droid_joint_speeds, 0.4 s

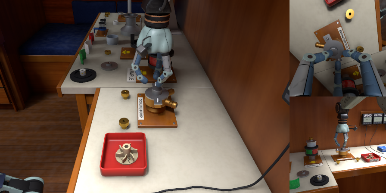R joints 2 34 69 0 68 -117, 582 -17 106, -1 0 -100, -43 90 0, 30, tips 0 -23 146, 20 11 146, -20 12 146. Torso joints 210. Camera 436 -530 410, 19 80 -56, 98 -22 2

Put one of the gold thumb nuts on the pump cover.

[-0.25, -0.33, 0.71, -0.06, -0.39, -0.80, 0.76, 0.000, -0.003, 0.000, 0.004, 0.003, 0.001, 0.000, 0.000, 0.000, 0.000]
